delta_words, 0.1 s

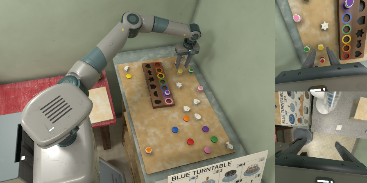R 218 548 -144, 0 100 0, 24 0 -97, 128. L 337 942 899, 0 100 0, -98 0 -18, 48. Base. Camera 1888, 5 81 59, 100 -6 0

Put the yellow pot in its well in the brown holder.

R right 0 L right 3 down 24 near 1 B500500500
